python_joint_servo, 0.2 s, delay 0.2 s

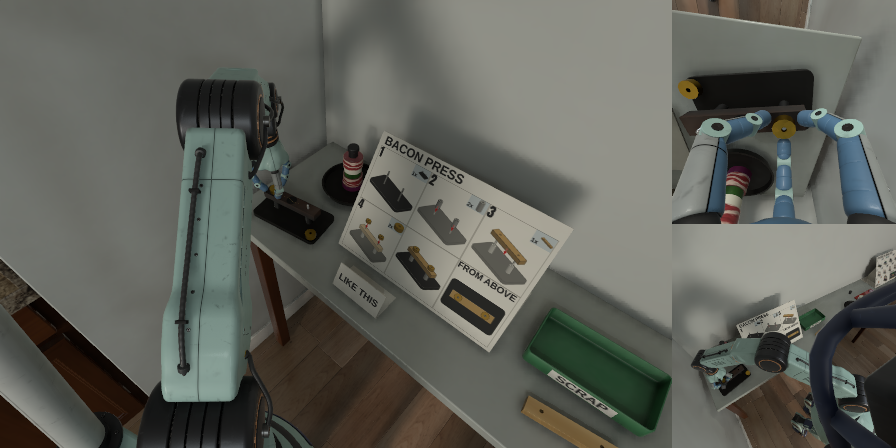R joints -27 47 71 -5 55 -19, 541 281 82, 0 -1 -100, 66 75 0, 36, tips 0 -26 146, 22 13 146, -22 13 147. Torso joints 283. Base. Camera -71 -189 811, 59 29 -76, 43 -90 -1
arm.servo_j([-0.471, 0.825, 1.237, -0.080, 0.964, -0.331])
arm.gripper.move(0.036)
arm.move_thumb(0.000, -0.026, 0.146)
arm.move_index(0.022, 0.013, 0.146)
arm.move_middle(-0.022, 0.013, 0.147)
torso.move(0.283)
base.move(0.000, 0.000, 0.000)

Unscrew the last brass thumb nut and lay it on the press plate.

arm.servo_j([-0.469, 0.829, 1.229, -0.074, 0.973, 0.622])
arm.move_index(0.023, 0.013, 0.146)
